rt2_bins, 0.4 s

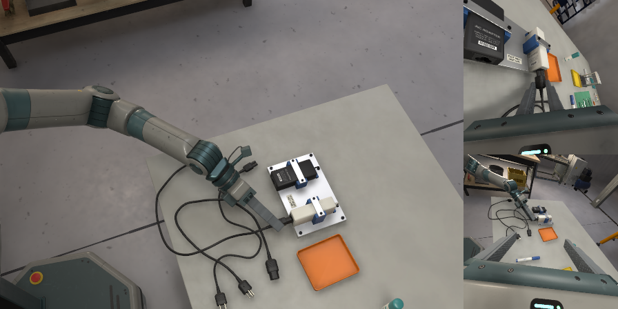R 658 -283 291, 33 75 -57, 94 -28 17, 128. L 734 46 42, 61 -60 -52, 10 -59 80, 25. Camera 532 -347 1199, 10 47 -88, 98 -19 1

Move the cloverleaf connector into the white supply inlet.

0 128 128 128 128 128 128 0 132 129 128 128 130 126 255
